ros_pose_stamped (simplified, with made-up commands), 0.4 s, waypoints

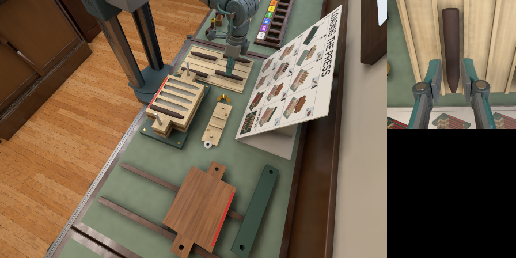R 687 -119 56, -1 0 -100, -22 98 0, 23. Base. Camera 902 -627 580, -30 34 -89, 81 59 -4
pose: {position: {x: 0.6870, y: -0.1194, z: 0.0557}, orientation: {x: 0.111, y: -0.994, z: 0.002, w: 0.003}}
gripper: {position: 0.0234}
base: {forward: 0.0000, left: 0.0000, turn_left: 0.000}

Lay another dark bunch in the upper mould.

pose: {position: {x: 0.6879, y: -0.1181, z: 0.0288}, orientation: {x: 0.107, y: -0.994, z: -0.001, w: 0.006}}
base: {forward: -0.0001, left: 0.0002, turn_left: 0.000}
